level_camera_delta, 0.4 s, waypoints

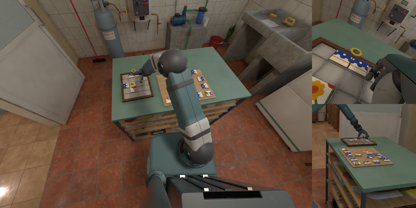R -137 677 647, -27 96 -2, -10 -1 100, 33, tips 16 14 109, 15 80 110, 7 44 74. Base. Camera 723, 0 87 50, 100 0 0

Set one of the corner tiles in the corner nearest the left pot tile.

R645498534500523498499t500501501i500500500m500500500 B500500500
